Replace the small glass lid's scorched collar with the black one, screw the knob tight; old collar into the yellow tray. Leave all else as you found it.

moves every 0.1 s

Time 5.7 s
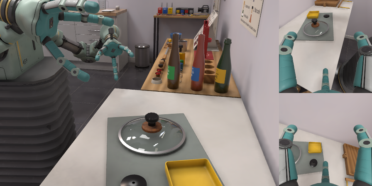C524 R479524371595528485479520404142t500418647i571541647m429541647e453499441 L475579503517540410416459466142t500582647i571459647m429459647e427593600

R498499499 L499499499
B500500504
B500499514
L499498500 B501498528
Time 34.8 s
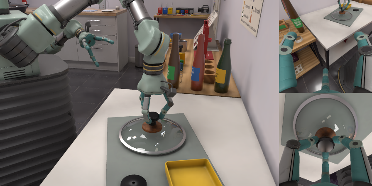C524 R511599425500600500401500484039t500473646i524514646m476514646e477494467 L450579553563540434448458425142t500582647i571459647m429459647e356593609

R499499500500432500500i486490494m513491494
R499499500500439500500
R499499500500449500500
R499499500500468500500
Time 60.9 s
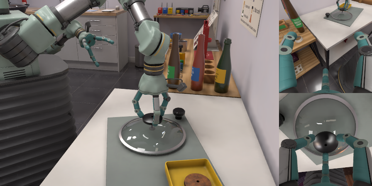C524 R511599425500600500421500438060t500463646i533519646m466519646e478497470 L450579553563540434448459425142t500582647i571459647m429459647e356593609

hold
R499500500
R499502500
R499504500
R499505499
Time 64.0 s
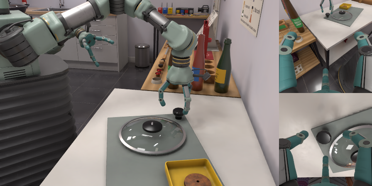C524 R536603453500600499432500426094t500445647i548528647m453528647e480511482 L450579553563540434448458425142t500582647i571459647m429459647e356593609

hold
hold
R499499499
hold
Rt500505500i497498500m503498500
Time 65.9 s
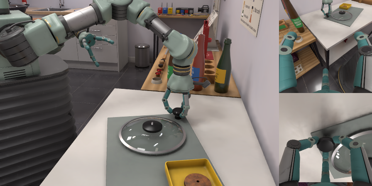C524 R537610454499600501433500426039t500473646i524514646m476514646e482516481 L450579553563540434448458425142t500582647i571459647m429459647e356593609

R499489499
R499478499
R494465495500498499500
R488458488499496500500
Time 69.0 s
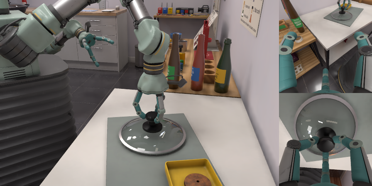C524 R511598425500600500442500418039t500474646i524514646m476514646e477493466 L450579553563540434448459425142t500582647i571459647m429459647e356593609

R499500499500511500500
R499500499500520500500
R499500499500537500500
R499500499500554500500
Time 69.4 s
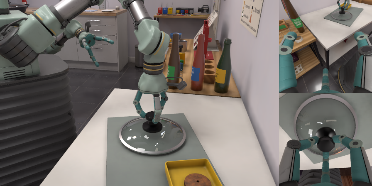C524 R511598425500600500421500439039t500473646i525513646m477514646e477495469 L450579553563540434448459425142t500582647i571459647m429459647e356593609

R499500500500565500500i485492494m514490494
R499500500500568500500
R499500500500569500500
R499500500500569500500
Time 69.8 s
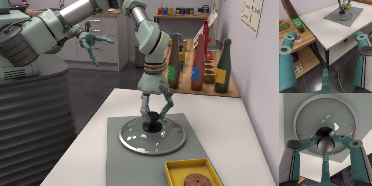C524 R511598425500600500400500505039t500473646i525513646m477514646e479506478 L450579553563540434448458425142t500582647i571459647m429459647e356593609

R499500500500569500500
R499500500500569500500e504531516
R499500500500569500500
R499500500500569500500
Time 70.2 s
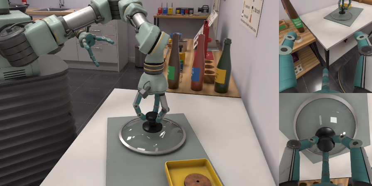C524 R511598425500600500437500577039t500473646i525513646m477514646e481516484 L450579553563540434448459425142t500582647i571459647m429459647e356593609

R499500500500569500500i484493494
R499500501500569499500
R499500501500568499500e502532509
R499500501501568499500
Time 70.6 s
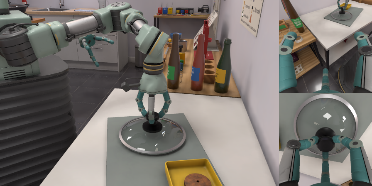C524 R511599425500600499515501599039t500473646i524513646m476514646e482528488 L450579553563540434448459425142t500582647i571459647m429459647e356593609

R499500501501568500500
R499500501501569500500
R500500501500569500500e502531502
R500500501500569499500
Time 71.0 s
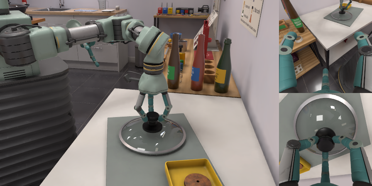C524 R511599425500600500588500547039t500473646i524514646m476513646e483538489 L450579553563540434448459425142t500582647i571459647m429459647e356593609

R500500501500568499500
R499500500501568499500
R500500500501569499500
R500500500501569500500e501529496
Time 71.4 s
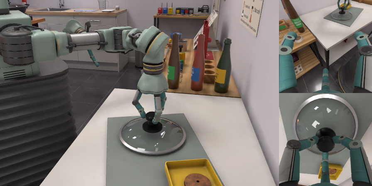C524 R511599425500600500594500466039t500473646i523514646m475513646e483548489 L450579553563540434448459425142t500582647i571459647m429459647e356593609

R500500500500569500500
R500499500500568500500
R499500500500568499500i487491494m516491493
R499500500500567499500
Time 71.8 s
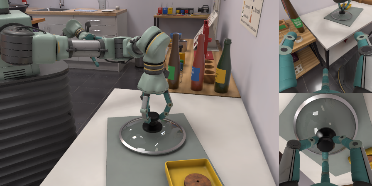C524 R511599425500600499539500408039t500474646i524514646m476514646e483558487 L450579553563540434448459425142t500582647i571459647m429459647e356593608

R499500500500561499500
R500500500500551500500
R500499500501532500500
hold
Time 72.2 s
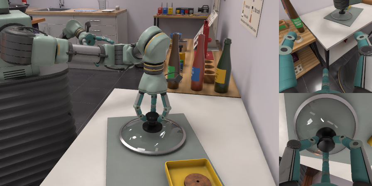C524 R511599425500600500486499401039t500474646i524514646m476515646e483565484 L450579553563540434448459425142t500582647i571459647m429459647e356593608

hold
hold
R499499500500496500500t500509497i489493496m511492495e499497504
R499498500500489500500t500503499i496498499m504497499
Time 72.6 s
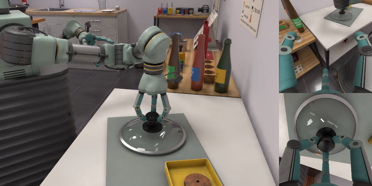C524 R511599425500600500485500401039t500474646i524515646m476514646e483565484 L450579553563540434448459425142t500582647i571459647m429459647e356593609

R499497500500478500500t500499500i501500500m499500500
R499496499500466500500t500498500i502500500m499501500
R499497499500451500500t500497500i503501500m498502500
R499497499500439500500t500496500i504501500m498502500
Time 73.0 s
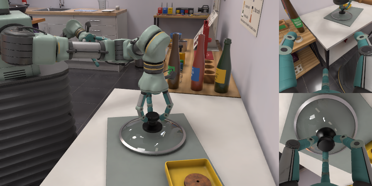C524 R511598425500600500519500402045t500471646i527516646m473515647e484560486 L450579553563540434448458425142t500582647i571459647m429459647e356593609

R499498499500431500500t500494500i504502500m497503500
R499499499500428500500i502501500
R499499499500428500500m498501500e498470507
R500499499500428500500m499500500
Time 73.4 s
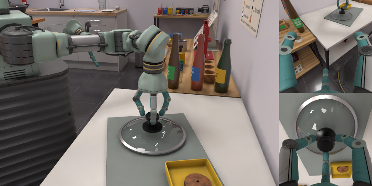C524 R511598425500600500591500459053t500465646i530517646m470518647e483551488 L450579553563540434448458425142t500582647i571459647m429459647e356593609

R500498499500428500500
R499500499500428500500
R499499499500428500500e498468500
R499499500500428500500
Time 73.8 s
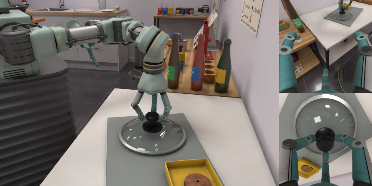C524 R511598425500600500590499544053t500465646i530517646m470518647e483540489 L450579553563540434448459425142t500582647i571459647m429459647e356593608

R499498500500428500500
R499498499499428500500
R500498499500428500500
R499499499500428500500e497469494
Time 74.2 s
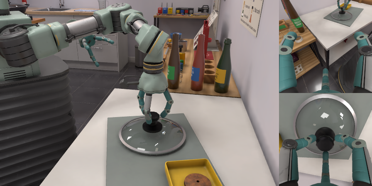C524 R511598425500600500524500597053t500465646i530517646m470518647e482529488 L450579553563540434448458425142t500582647i571459647m429459647e357594609

R500499499500428501500
R499499499499428500500
R499499499499428500500
R499499499500428500500e496469487
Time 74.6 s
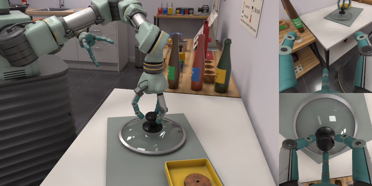C524 R511598425500600500450500586053t500465646i530517646m470518647e481518485 L450579553563540434448458425142t500582647i571459647m429459647e356593609

R499499499500428500500
R500499499500428500500
R499499499500428500500
R499499499500428500500e495470478
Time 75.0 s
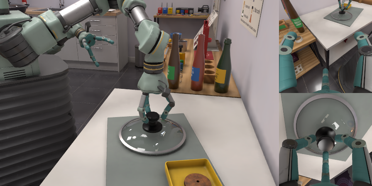C524 R511598425500600500400500506053t500465646i530517646m470518647e479506479 L450579553563540434448458425142t500582647i571459647m429459647e356593609

R499499499500428500500
R500499500500430500500
R499498500500438500500
R499498500500449500500
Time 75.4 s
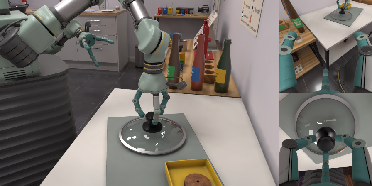C524 R511598425500600500422500437053t500465646i530517646m470518647e477496469 L450579553563540434448458425142t500582647i571459647m429459647e356593609

R499498499500468500500
hold
hold
R500499500500500500500
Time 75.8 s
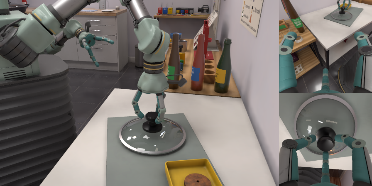C524 R511598425500600500443500418053t500465646i530517646m470518647e476492465 L450579553563540434448458425142t500582647i571459647m429459647e356593609

hold
R499499499t500503501i497498500m504497500
R499500499500502500500t500504501i496498500
R499501499500505500500t500504500i496498500m505497500
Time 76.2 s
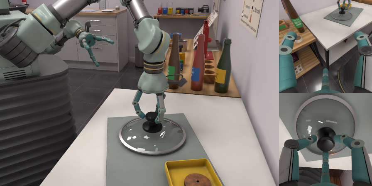C524 R511598425500600500442500418047t500468647i527516646m473516647e476492466 L450579553563540434448459425142t500582647i571459647m429459647e356593609

R499501499500511500500t500506500i496498500m505497500
R499501500500520500500t500502500i499499500m502499500
R499500500500537500500t500504499i495497499m506496498
R499501500500553500500t500508497i489494496m511492495
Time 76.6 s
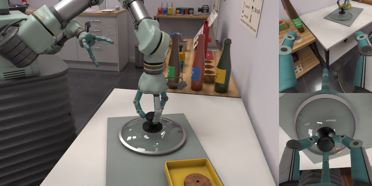C524 R511598425500600500421500439042t500472647i526514647m476515647e477495469 L450579553563540434448459425142t500582647i571459647m429459647e356593609

R499501500500564500500t500512495i483492493m516489492
R499500500500568499500m515490493e506530525
R499500500500569499500
R499499500500569499500
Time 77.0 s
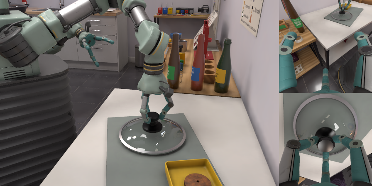C524 R511599425500600500400500506039t500473646i525513646m476514646e479505478 L450579553563540434448458425142t500582647i571459647m429459647e356593609

R499499500500568500500
R499499500500568500500
R499499500500568500500
R499499500500569499500e503530513
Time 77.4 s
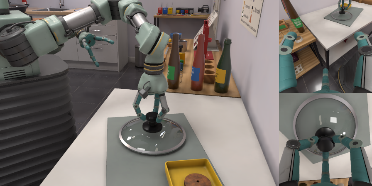C524 R511599425500600500445500584039t500472646i525513646m476514646e481517484 L450579553563540434448459425142t500582647i571459647m429459647e356593609

R499499500500569499500
R499499500500568499500
R499499500500568500500
R499499500501568500500
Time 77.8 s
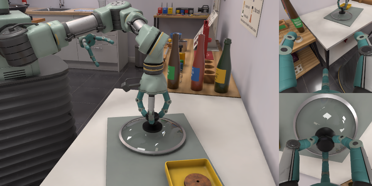C524 R511599425500600500515500599039t500472646i524513646m476513646e482527488 L450579553563540434448459425142t500582647i571459647m429459647e356593609

R499499500501569500500e503530504
R499499499500569499500
R499499499500569500500
R499499500500568500500e501531503
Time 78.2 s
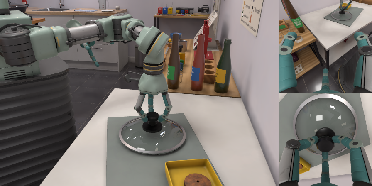C524 R511599425500600500589500547039t500472646i524513646m476513646e482538489 L450579553563540434448459425142t500582647i571459647m429459647e356593609

R499499500500568500500
R499499500500568499500
R499500499500569499500e501528498
R499499499500569499500
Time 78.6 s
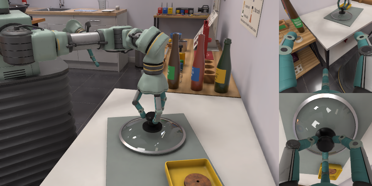C524 R511599425500600500594500466039t500472646i524513646m476513646e483548489 L450579553563540434448459425142t500582647i571459647m429459647e356593609

R499499499500569500500
R499499500500568500500
R499499499500568500500
R499499500500567499500
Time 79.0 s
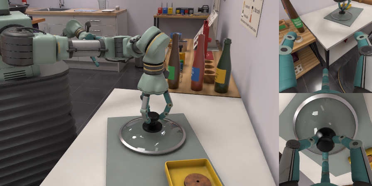C524 R511599425500600500538500408039t500472646i524514646m476514646e483557487 L450579553563540434448459425142t500582647i571459647m429459647e357594609

R499499499500561499500
R499499500500550499500
R499499499501532500500
hold
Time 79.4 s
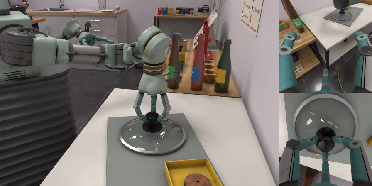C524 R511599425500600500484500401039t500472646i524514646m476514646e483565485 L450579553563540434448459425142t500582647i571459647m429459647e357594609

hold
hold
R499499500500495500500t500509497i489495496m512494496
R499498500500489500500t500503499i496498499m504498499
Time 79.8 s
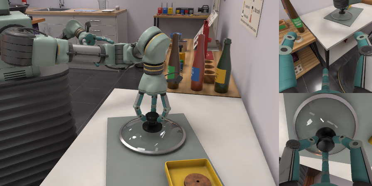C524 R511599425500600500485500401040t500472646i524514646m475514646e484565484 L450579553563540434448458425142t500582647i571459647m429459647e357594609

R499498500500478500500t500499500i501500500m499500500
R499498499500467500500t500498500i502500500m498501500e499487506
R499499499500451500500t500497500i503501500m498502500
R499499499500439500500t500496500i503501500m497502500
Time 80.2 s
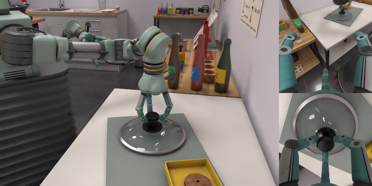C524 R511599425500600500528500404046t500469646i527515646m473515647e483560486 L450579553563540434448459425142t500582647i571459647m429459647e356593609

R499499499500431500500
R500499500500428500500i502501500m498502500
R500499499500428500500t500498500i502501500e498469508
R499499499500428500500i502501500m499501500
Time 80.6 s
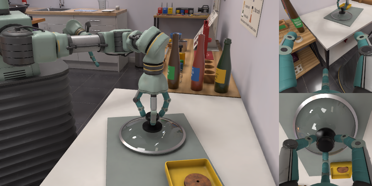C524 R511599425500600500591500459051t500466646i529517646m471517647e483551488 L450579553563540434448458425142t500582647i571459647m429459647e356593609

R499498499500428500500
R499498499500428500500
R500498499500428501500
R500499499500428501500
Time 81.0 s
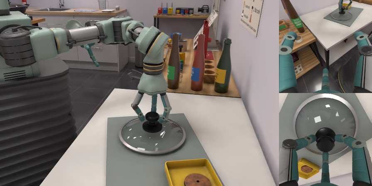C524 R511599425500600500590500544053t500465646i530517646m470517647e483540489 L450579553563540434448459425142t500582647i571459647m429459647e357594609

R500499499500428500500e498469498
R499499500500428500500
R499498500500428500500
R499499499500428500500
